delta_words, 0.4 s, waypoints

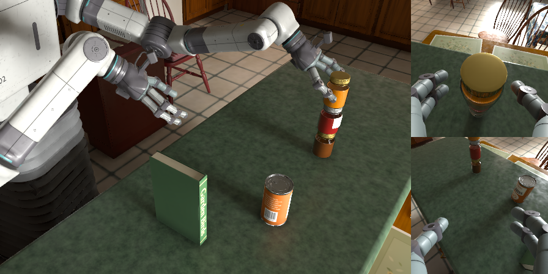R -72 472 736, 75 64 16, 21 0 -98, 91, tips 0 -55 146, 12 53 147, -12 53 147. L 344 487 844, 70 62 -35, -45 0 -89, 91, tips 0 55 145, 12 -53 147, -12 -53 147. Camera 709, 0 61 79, 100 0 0

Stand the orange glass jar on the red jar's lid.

R right 0 open 1t500499500i500500500m500500500 L left 40 up 54 away 21 open 1i500500500m500500500
